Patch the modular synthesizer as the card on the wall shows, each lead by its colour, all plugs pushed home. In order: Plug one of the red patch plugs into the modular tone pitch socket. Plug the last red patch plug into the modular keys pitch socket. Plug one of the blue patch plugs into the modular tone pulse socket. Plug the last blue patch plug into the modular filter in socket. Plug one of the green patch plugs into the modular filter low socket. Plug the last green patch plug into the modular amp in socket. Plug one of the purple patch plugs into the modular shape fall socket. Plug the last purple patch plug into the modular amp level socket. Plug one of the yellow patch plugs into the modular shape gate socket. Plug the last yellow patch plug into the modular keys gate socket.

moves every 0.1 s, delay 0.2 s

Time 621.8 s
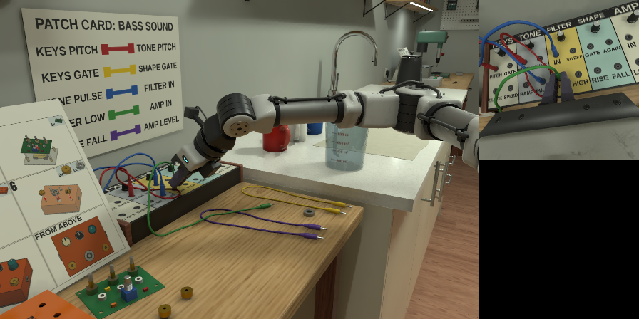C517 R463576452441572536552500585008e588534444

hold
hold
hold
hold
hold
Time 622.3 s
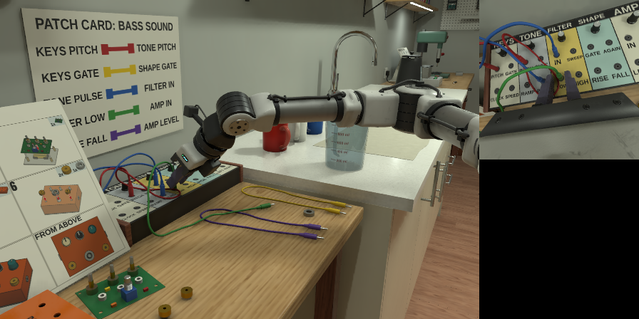C517 R463575452441572536552500585022e588533444

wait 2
R504492497
R509484495500499499500
R513480493500496494500
R515481492500493487500e499470497
R517481491500489480500
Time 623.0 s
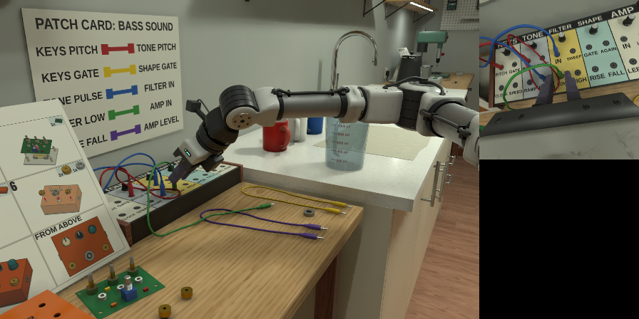C517 R466570450442574535550498586022e590530444

R520480490500486475500
R523480490500485472500
R525481490500485471500
R529484492500485471500
R532489494500484471500
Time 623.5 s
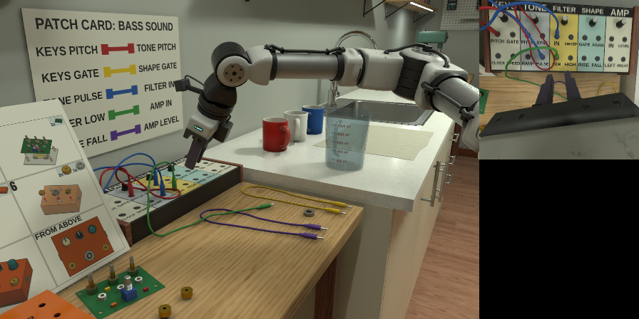C517 R477560446471592526525481595022e584513441

R533500498500484471500e484482492
R532511501500484471500
R529520503500485471500
R525524503500485471500
R522525502501485471500
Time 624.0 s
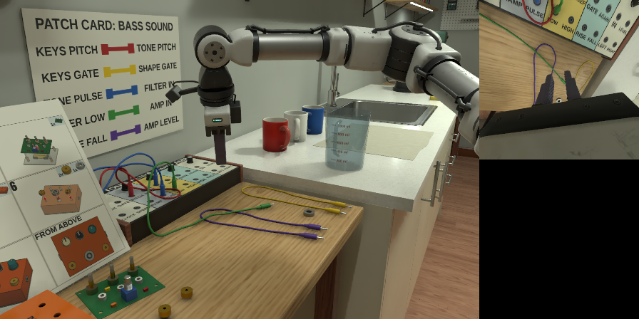C517 R493562445511596524487477596022e577507438

R520525502501484471500
R517524503500485472500e472506494
R515523503500486474500e471501491
R512520503501488478500e474496489
R509516502501490482500e479501492
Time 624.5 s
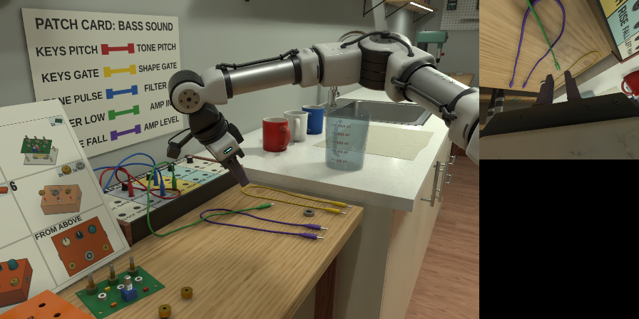C517 R502574446548581533454491588022e563509435

R507513501500494489500e487503496
R505512501500497494500e494506500
R503509501
R501505500
R500502500500500500500
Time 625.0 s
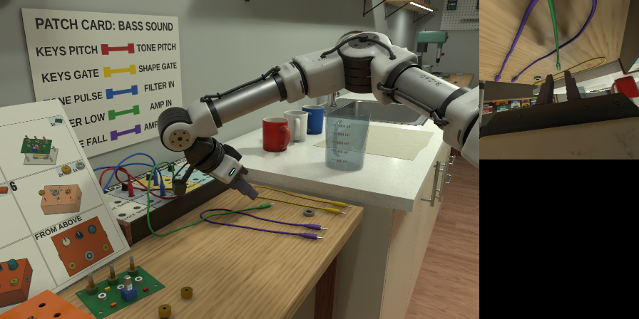C517 R506581447559571540444500583022e557511433

hold
hold
hold
R505501502500501500500
R509502505500503500500
R514505508500505500500
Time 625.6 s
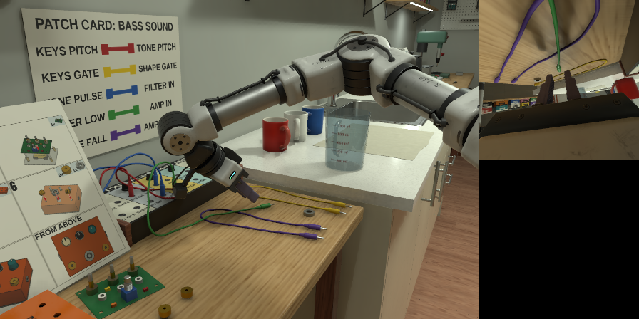C517 R506582447559571540444500583022e557511433

R515507509500505500500
R513510508500505500500e508504504
R510512506500504500500e502498500
R506512503e499496498
R503510502500501500500e497497498
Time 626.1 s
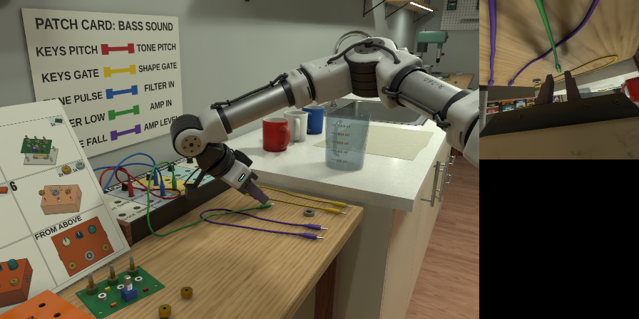C517 R513586452562570534451500587022e561512435

R501508501e498499499
R500505500
R500503500
hold
hold
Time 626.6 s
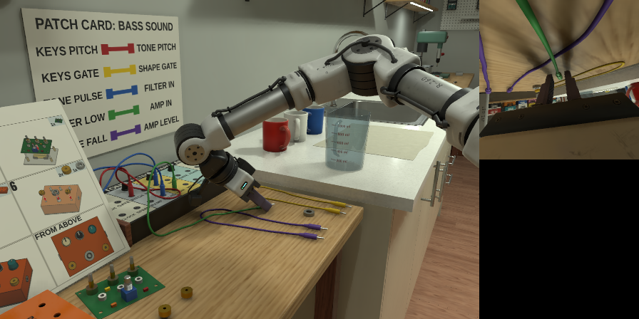C517 R513589452562570534452500588022e560511435

R500501500500500500478
hold
hold
hold
hold
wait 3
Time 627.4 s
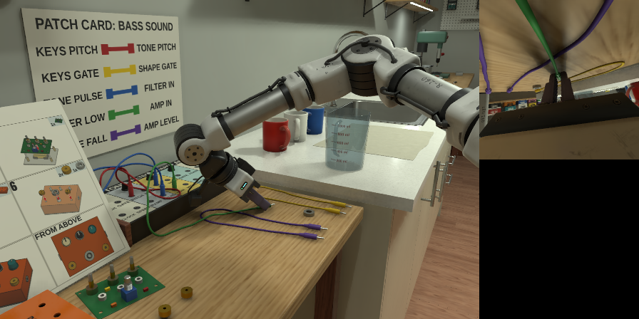C517 R513589452562570534452500588008e560511434

R499494501500501503500
R497486502500503506500
R495478504500505511500
R493474505500508516500
R490470508501511521500e527479500
R486468511501513525500
R482467515501514527500e532491504
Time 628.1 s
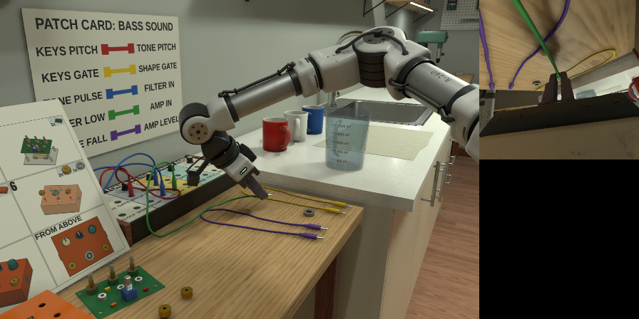C517 R511580454552581529460492592008e569505435

R479468519501514528500e531503508
R476472523501514528500e527509508
R474476527501514528500e522517509
R471479530502514528500e518518508
R470483532502514528500
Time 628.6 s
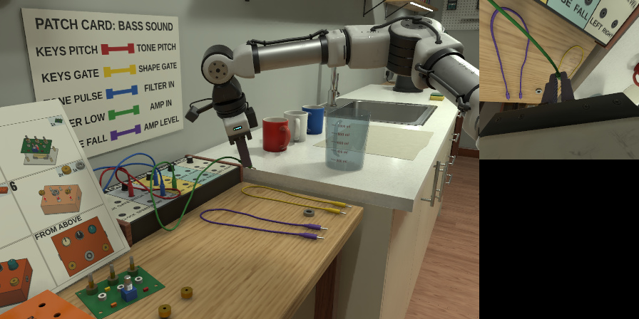C517 R501564462515596522491479597008e583505438

R469486534502514528500
R469490535501514528500
R468495535502514529500e509519506
R468502534502514529500e509521506
R471511529502514527500
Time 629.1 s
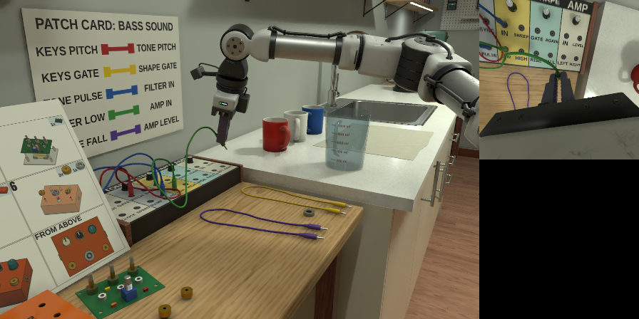C517 R485557479474594524526483595008e588515442

R476519524501513525500
R483524516502510521500
R489525509501507516500
R493521503501504509500
R496517501e500510501
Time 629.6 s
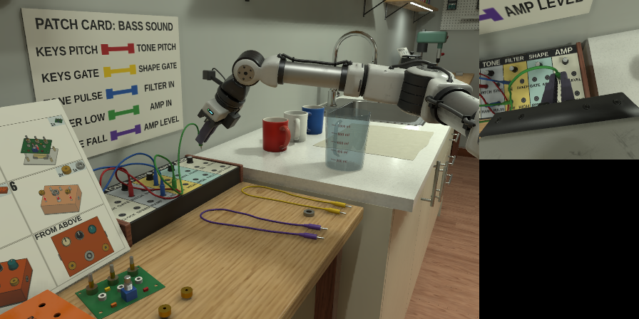C517 R473564491444575534550497587008e593529444

R498511500e499502500
R499506500
R499502500
hold
R500502500
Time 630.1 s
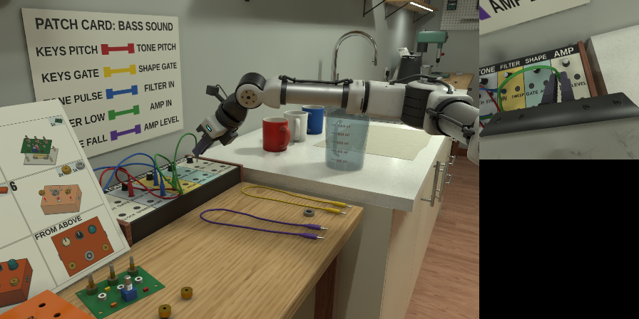C517 R471570492441572536552500585008e593531444

hold
hold
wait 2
R500501500
R500503500
R499505500
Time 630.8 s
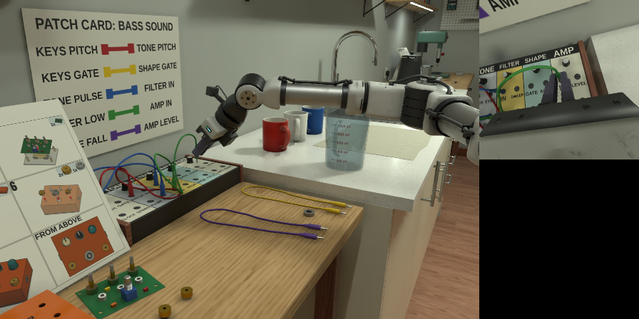C517 R471570492441572536552500585008e593531444

R499506500
R500506500
R501506501
R500506501
R500506500
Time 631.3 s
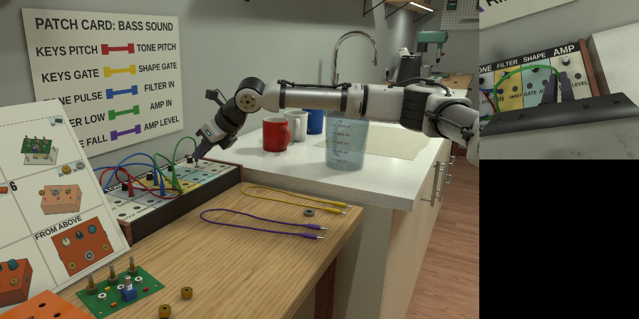C517 R471573492441572536552500585008e593533445

R500507500
R500508500
R500508500
R500509500
R500511501
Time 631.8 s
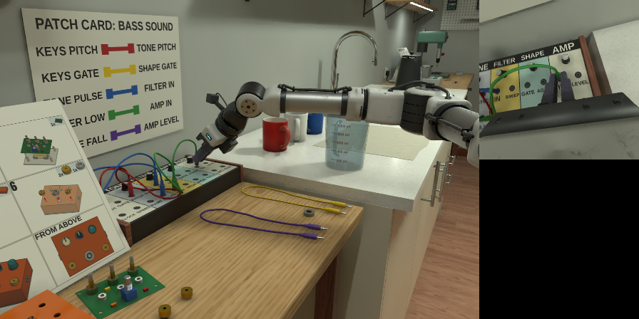C517 R471575492441572536552500585009e593535445

R500513501
R500512500
hold
R500508500
R500506500
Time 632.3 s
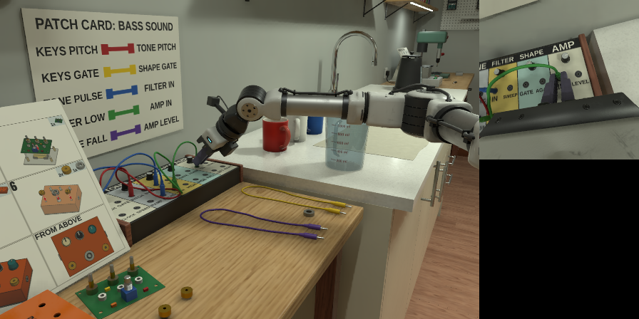C517 R471576492440571537552500585009e594536445

R500504500
R500501500e497494500
R500499500
hold
hold
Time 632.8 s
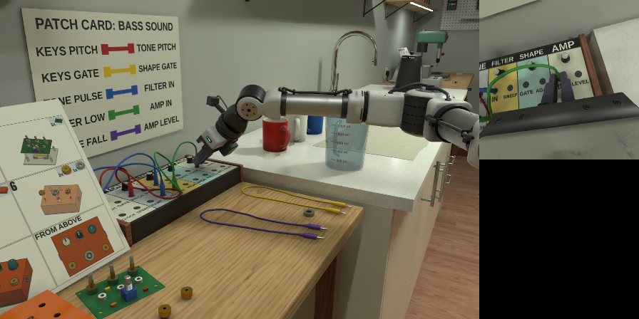C517 R471576492441572536552500585009e593534445

hold
hold
R500499500500500500514
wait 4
R500500500
hold
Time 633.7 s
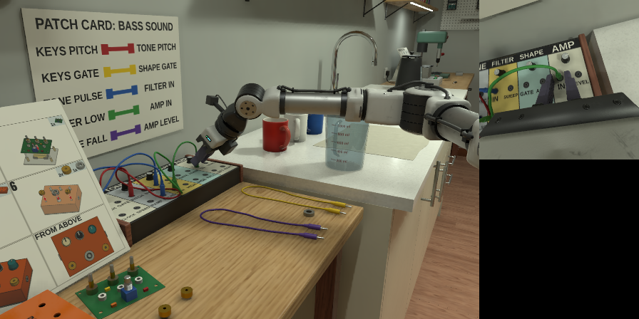C517 R471576492441572536552500585023e593534445

hold
R505492497
R510484494500500499500
R516475490497499494500
R521472485494498487500
R529471476490497480500e499462495
R535472467488497476500e494459494
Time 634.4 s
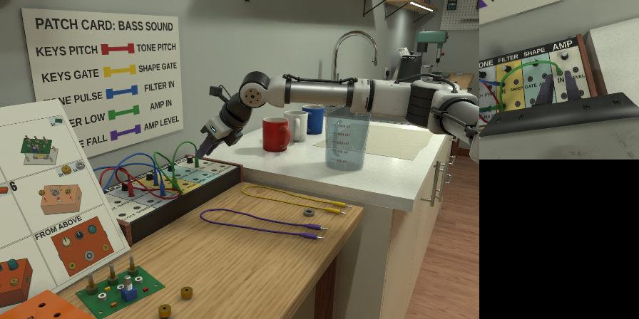C517 R477567488447578533551499586023e596528444

R540477458487496473500e493462493
R542485452486496471500e491470493
R542494448485496471500e491475493
R541501446485496471500e488483495
R541506445486496470500e487488496
